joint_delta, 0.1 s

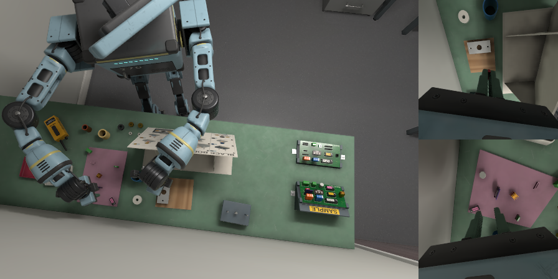R joints 121 33 -118 70 -73 74 107, 599 -278 117, 0 0 -100, -96 -26 0, 27. L joints 118 3 -90 49 -83 96 -75, 605 41 235, 0 -1 -100, -86 52 0, 5. Torso joints 465. Base. Camera 708 209 1302, -22 3 -97, 13 99 0

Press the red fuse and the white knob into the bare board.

R468519502438497494428500 L500500500499500500499496 B500500500
